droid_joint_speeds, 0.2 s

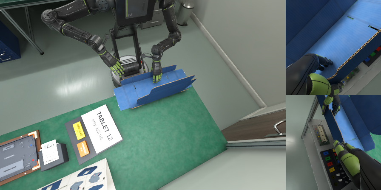R joints 8 81 -21 134 71 -59 7, 326 -274 906, -12 -9 -99, 75 64 -15, 30, tips 55 104 74, 27 143 97, 4 153 102, -18 145 98, -39 123 85. L joints 38 19 -58 104 19 -88 51, 458 26 822, -11 1 -99, -98 15 11, 56, tips 24 -37 124, 21 -106 124, 4 -111 123, -12 -107 122, -28 -104 103. Torso joints 431. Base. Camera 918 -348 1740, -32 23 -92, 37 92 10

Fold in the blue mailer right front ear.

[0.01, -0.01, 0.00, 0.00, 0.00, -0.01, 0.00, 0.69, 0.000, 0.000, 0.000, 0.000, 0.000, 0.000, 0.000, 0.000, 0.000, 0.000, 0.000, 0.000, 0.000, 0.000, 0.000, 0.00, 0.00, 0.00, 0.00, 0.00, 0.00, 0.00, 0.60, 0.000, -0.022, -0.004, 0.000, 0.000, 0.000, -0.001, -0.010, 0.000, 0.000, 0.000, 0.000, 0.000, 0.000, 0.000, 0.000, 0.000, 0.000, 0.00]
